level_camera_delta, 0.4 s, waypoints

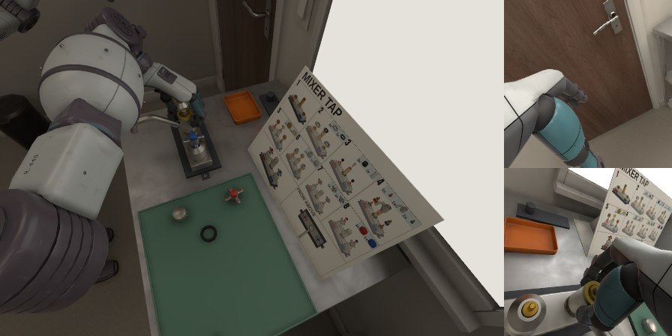R -180 511 482, -2 100 -2, 97 1 -24, 33, tips 21 30 153, 33 83 154, 8 84 155. L -435 413 996, 0 100 0, -91 0 -41, 119, tips 22 14 152, 30 -130 154, 6 -130 154. Base. Camera 618, 2 85 52, 100 -2 0

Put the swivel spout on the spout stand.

R500449501497500503485t503536488i498484495m499482493 L500500500
